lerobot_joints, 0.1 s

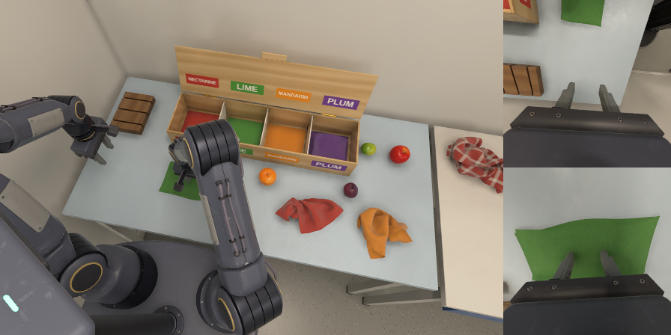R joints -37 64 -6 94 -19 35 51, 416 58 21, 0 0 -100, 1 100 0, 50. L joints -21 18 -39 112 -11 48 80, 390 315 182, 0 0 -100, -100 1 0, 46. Torso joints 567. Base. Camera 40 -208 1003, 42 8 -90, 18 -98 0
{"right_j1.pos": -37.0, "right_j2.pos": 63.7, "right_j3.pos": -6.3, "right_j4.pos": 94.3, "right_j5.pos": -19.2, "right_j6.pos": 35.0, "right_j7.pos": 51.4, "right_grip.pos": 46, "left_j1.pos": -20.9, "left_j2.pos": 17.9, "left_j3.pos": -38.8, "left_j4.pos": 112.3, "left_j5.pos": -10.8, "left_j6.pos": 48.2, "left_j7.pos": 80.1, "left_grip.pos": 42, "t1.pos": 566.8, "forward.pos": 0.0, "left.pos": 0.0, "turn_left.pos": 0.0}

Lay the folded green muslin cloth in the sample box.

{"right_j1.pos": -37.0, "right_j2.pos": 63.7, "right_j3.pos": -6.3, "right_j4.pos": 94.4, "right_j5.pos": -19.2, "right_j6.pos": 35.0, "right_j7.pos": 51.4, "right_grip.pos": 46, "left_j1.pos": -20.9, "left_j2.pos": 18.1, "left_j3.pos": -38.7, "left_j4.pos": 112.1, "left_j5.pos": -10.7, "left_j6.pos": 48.3, "left_j7.pos": 80.2, "left_grip.pos": 42, "t1.pos": 566.8, "forward.pos": 0.0, "left.pos": 0.0, "turn_left.pos": 0.0}
